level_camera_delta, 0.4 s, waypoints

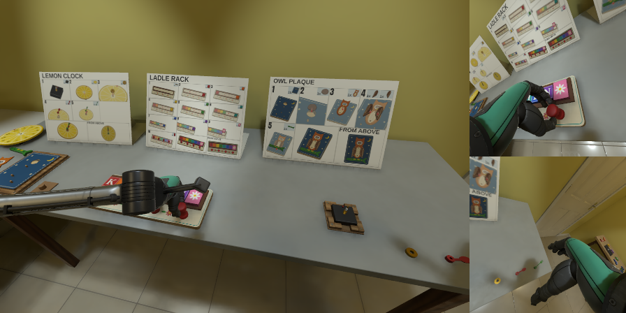R 474 221 182, 0 100 -1, 84 1 54, 96, tips 15 -12 123, 21 106 124, 4 106 125, -13 107 122, -28 104 102. L -167 437 321, 1 100 3, 16 3 -99, 29, tips 15 -26 124, 23 -70 125, 6 -69 125, -10 -40 65, -21 -39 58. Base. Head 11 32. Camera 492, -2 64 77, 100 3 0

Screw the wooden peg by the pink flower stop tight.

R500501500500500500500t500500500 L502498501501466500476t503478493i499509498m500510497r500500499l501500499 B500500500 E500500
